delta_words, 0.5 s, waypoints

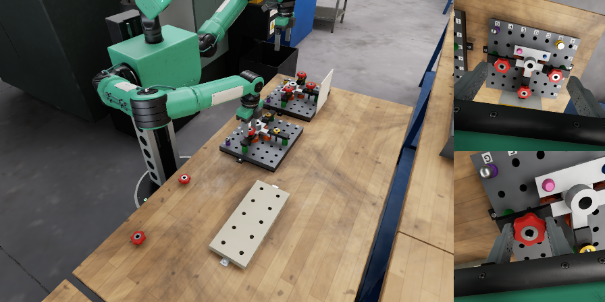R 62 715 900, 0 100 0, 62 0 79, 44. L 232 538 1307, -1 100 0, 51 0 86, 110. Base. Camera 824, -3 67 74, 100 4 0

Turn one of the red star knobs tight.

R right 0 cw 64 close 10 L right 0 B500500500
